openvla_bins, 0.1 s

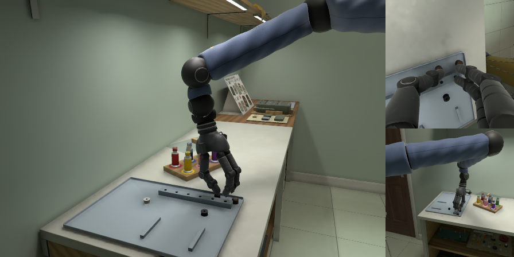R 90 182 874, 24 97 6, 72 -14 -68, 22, tips 0 -23 176, 15 22 178, -15 22 178. Base. Camera 450, -1 -97 -26

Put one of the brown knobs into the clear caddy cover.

125 128 129 128 128 128 38 128 128 128 128 128 128 128 128 128 128 128 128
